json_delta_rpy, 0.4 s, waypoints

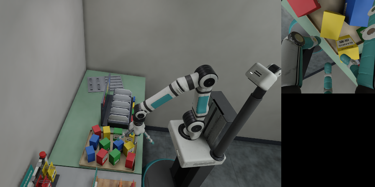R 416 -12 140, 0 1 -100, -20 -98 0, 58, tips 0 -37 146, 109 -35 133, 22 30 146, -22 30 146, -113 -37 129. Base. Camera 654 774 1228, -21 -73 -65, -98 16 13

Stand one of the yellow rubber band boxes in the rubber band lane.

{"arm": {"position": {"x": 13.9, "y": -71.7, "z": -7.5}, "rotation": {"roll": -0.4, "pitch": 0.0, "yaw": -19.0}, "thumb": {"thumb_x": 0.0, "thumb_y": 0.1, "thumb_z": 0.0}, "index": {"index_x": 3.8, "index_y": -1.2, "index_z": -3.9}, "middle": {"middle_x": -0.4, "middle_y": -0.6, "middle_z": 0.0}, "ring": {"ring_x": 0.7, "ring_y": -0.7, "ring_z": -0.1}, "little": {"little_x": 0.0, "little_y": -0.1, "little_z": 0.1}}}
